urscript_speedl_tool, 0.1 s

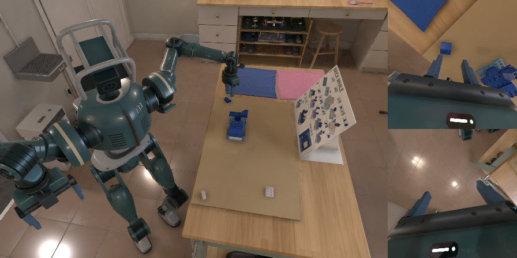R -393 630 338, 0 100 0, 73 0 68, 110. L 154 917 1184, 0 100 0, 42 0 -91, 46. Base. Camera 1008, -4 71 70, 100 5 0

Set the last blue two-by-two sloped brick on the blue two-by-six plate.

speedl(in_tool([0.000, 0.000, 0.000, 0.00, 0.00, 0.00]), a=5) # right
rq_move(0) # right
speedl(in_tool([0.010, -0.039, 0.076, 0.04, -0.05, -0.09]), a=5) # left
rq_move(149) # left
set_base([0.000, 0.000, 0.00])
